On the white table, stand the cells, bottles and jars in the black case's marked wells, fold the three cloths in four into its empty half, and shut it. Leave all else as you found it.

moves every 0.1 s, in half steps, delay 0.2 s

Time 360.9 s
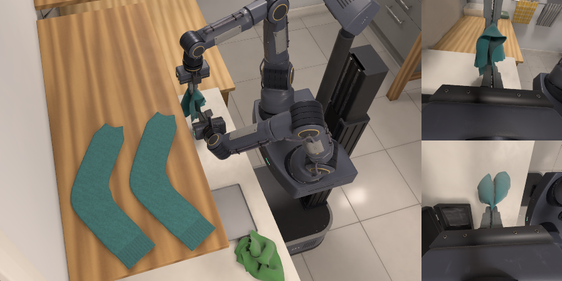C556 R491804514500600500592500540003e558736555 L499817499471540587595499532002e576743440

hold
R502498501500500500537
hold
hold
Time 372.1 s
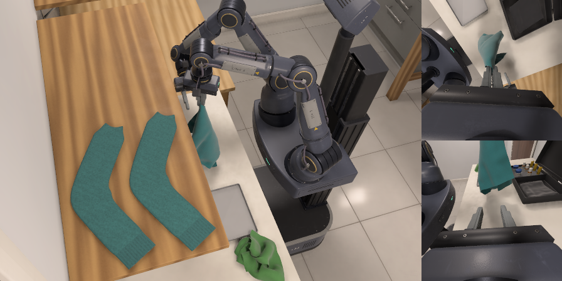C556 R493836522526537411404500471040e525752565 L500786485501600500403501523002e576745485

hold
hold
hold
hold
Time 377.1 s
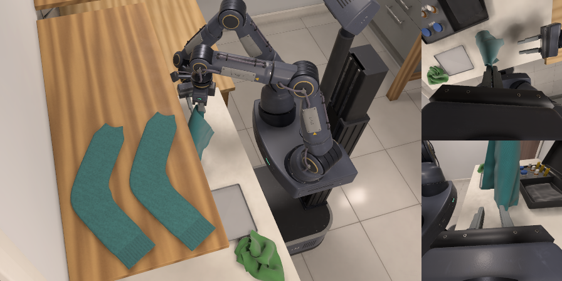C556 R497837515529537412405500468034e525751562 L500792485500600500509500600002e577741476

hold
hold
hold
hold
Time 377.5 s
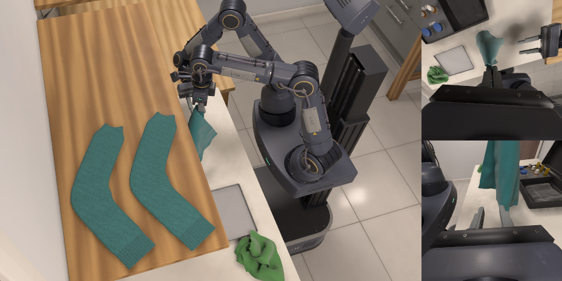C556 R497837515529537412405500468034e525751562 L500792485500600500509500600002e577741476

hold
hold
hold
hold
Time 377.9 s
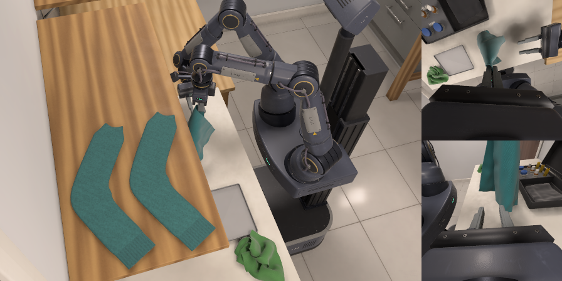C556 R497837515529537412405500468034e525751562 L500792485500600500509500600002e577741476

hold
hold
hold
hold
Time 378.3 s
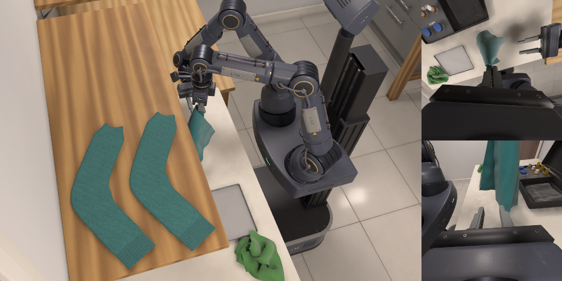C556 R497837515529537412405500468034e525751562 L500792485500600500509500600002e577741476

hold
hold
hold
hold
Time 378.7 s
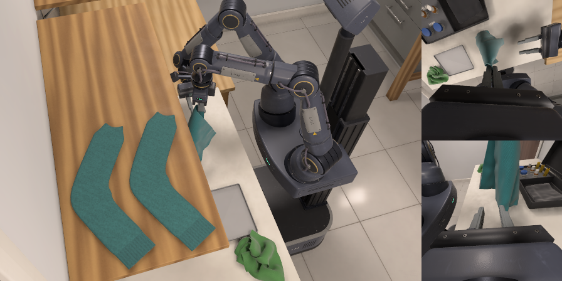C556 R497837515529537412405500468034e525751562 L500792485500600500509500600002e577741476

hold
hold
hold
hold
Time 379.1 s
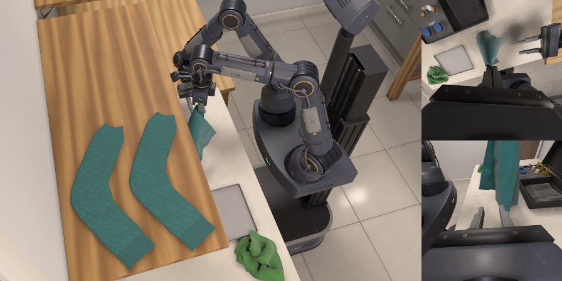C556 R497837515529537412405500468034e525751562 L500792485500600500509500600002e577741476

hold
hold
hold
hold
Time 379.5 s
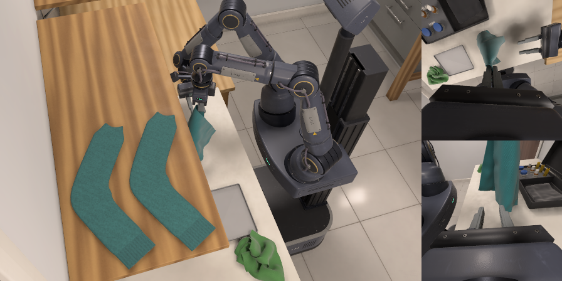C556 R497837515529537412405500468034e525751562 L500792485500600500509500600002e577741476

hold
hold
hold
hold
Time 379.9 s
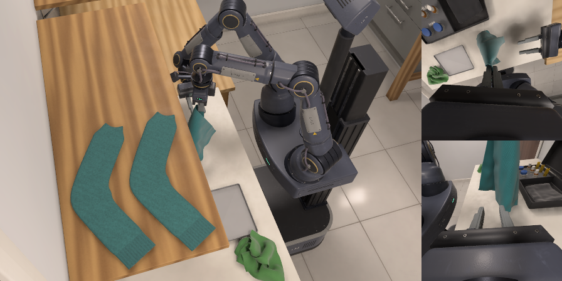C556 R497837515529537412405500468034e525751562 L500792485500600500509500600002e577741476

hold
hold
hold
hold
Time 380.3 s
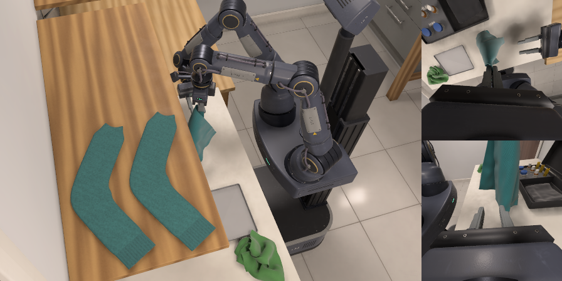C556 R497837515529537412405500468034e525751562 L500792485500600500509500600002e577741476

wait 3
L503498499500496500500
L503498499500492500500
L503500499500490500500
L503498499500488500500
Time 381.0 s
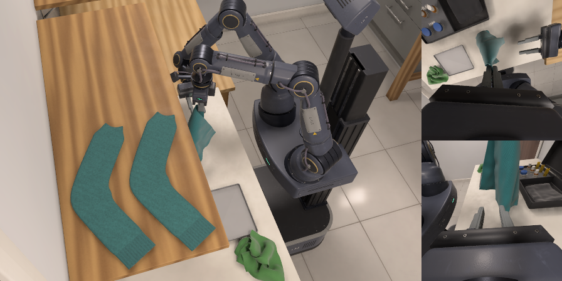C556 R497837515529537412405500468034e525751562 L500792485501600500507500600002e577742476

L501498498500486500500
L501498498500484500500
L503500499500482500500
L503498499501482503500
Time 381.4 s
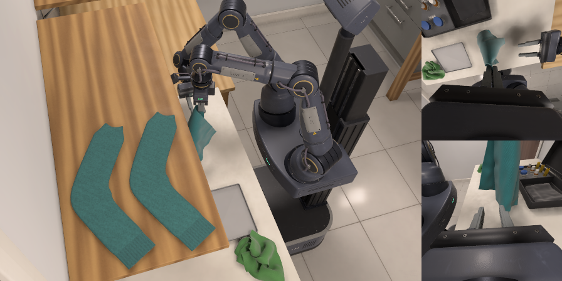C556 R497837515529537412405500468034e525751562 L499792485501600500497500600002e577742477

L503498499501484503500
L503498499500484500500
L501500498500482500500
L501500498500482500500
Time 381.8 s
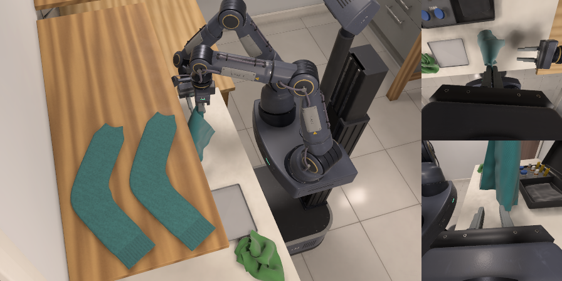C556 R497837515529537412405500468034e525751562 L499792485500600500484500599002e577742478

L503498499500482500500
L503498499500482500500
L503498499500482500500
L503498499500482500500
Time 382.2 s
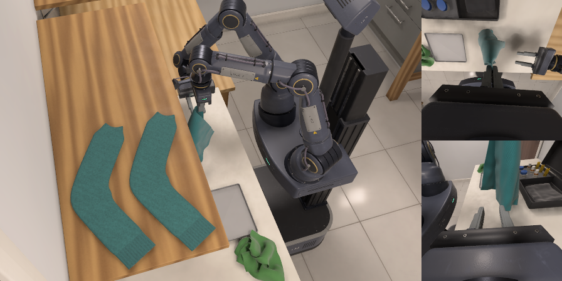C556 R497837515529537412405500468034e525751562 L499792485500600500471500596002e577742479

L503498499500482500500
L503498499500484500500
L503500499500484500500
L501500498500482500500
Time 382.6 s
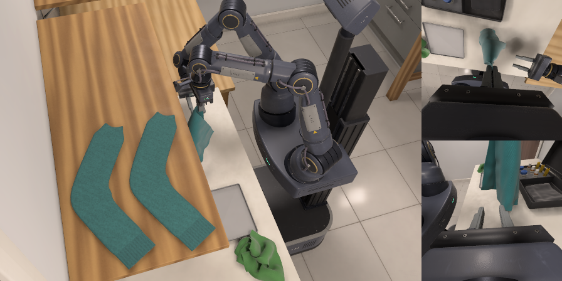C556 R497837515529537412405500468034e525751562 L499792485501600500458500591002e576743479

L501498498499482502500
L501498496499482502500e499504510
L503498497500484500500
L503500499500486500500
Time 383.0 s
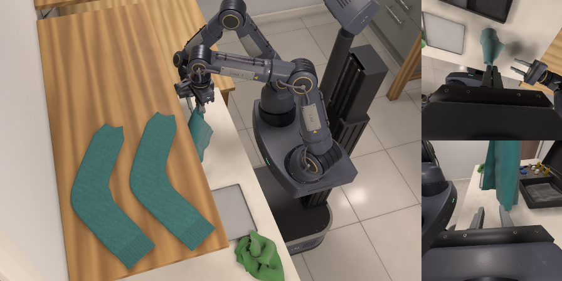C556 R497837515529537412405500468034e525751562 L499792485500600500447500585002e576743481

L503500499500490500500
L503498499500492500500
L503498499500494500500
hold
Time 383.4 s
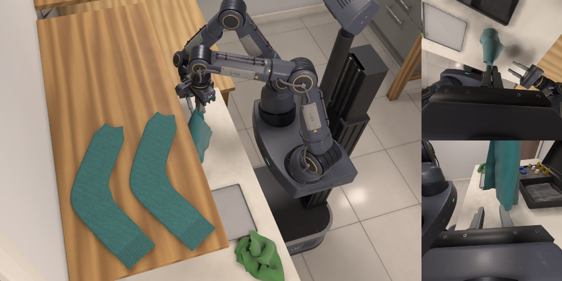C556 R497837515529537412405500468034e525751562 L499792485500600500439501580002e576743482

hold
hold
hold
hold
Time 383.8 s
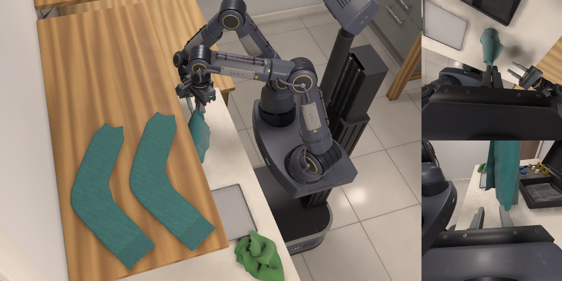C556 R497837515529537412405500468034e525751562 L499792485501600500438501578002e576744482

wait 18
R506498494502504501500
R512498489502508501500
R516496484502514501500
R519494481504520501500
R525494475504526501500
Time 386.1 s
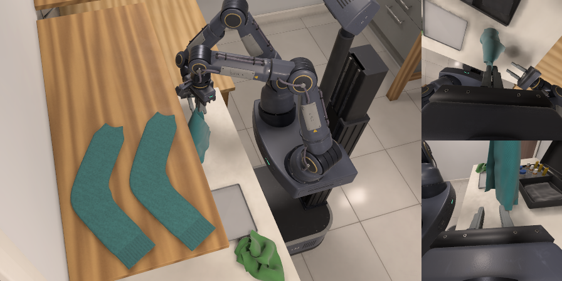C556 R499837513524538411403500474034e528749563 L499792485501600500438501578002e576743482

R529494470504530501497
R529492470504532499500
R529492472504532499500
R529494470504532501500
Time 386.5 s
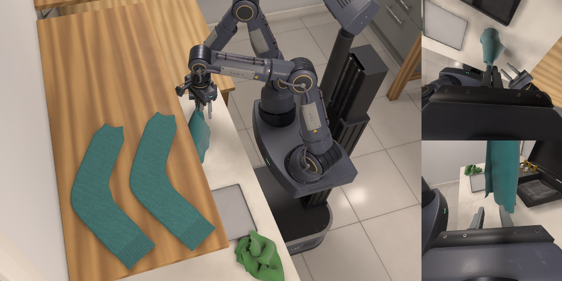C556 R504835507504541409400500496031e539743566 L499792485501600500438501578002e576744482

R529496470504532501500
R520502467504524499500
R510508463503512499500
R502514463502504501500
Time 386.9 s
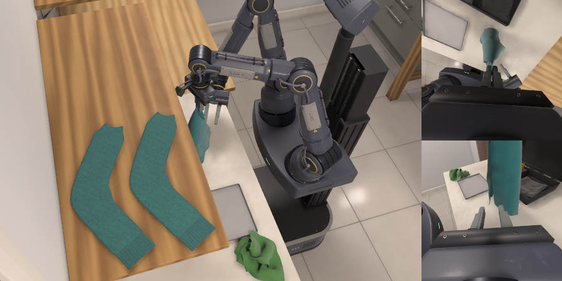C556 R509835501484543411402500518031e549740570 L499792485501600500438501578002e576744482

R497516465
R497512472
R498510476e479504468
R499508483
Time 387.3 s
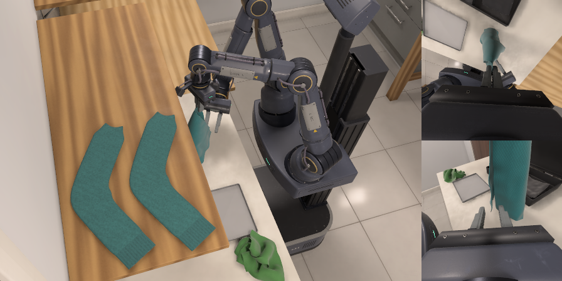C556 R509838493483544412402500519031e544741564 L498792485501600500438501578002e576744482

R501504485
R501500492
hold
hold
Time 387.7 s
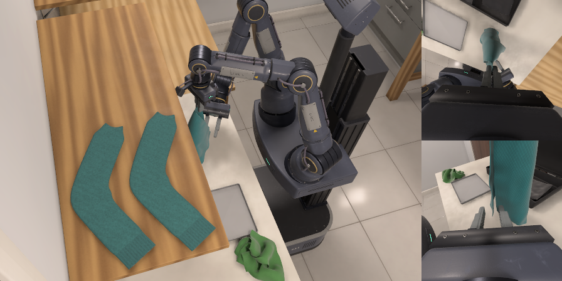C556 R508840491483544412402500519031e542741560 L499792485501600500438501578002e576743482

hold
R502498501500502500469
hold
R503500499500500500500
R503500499
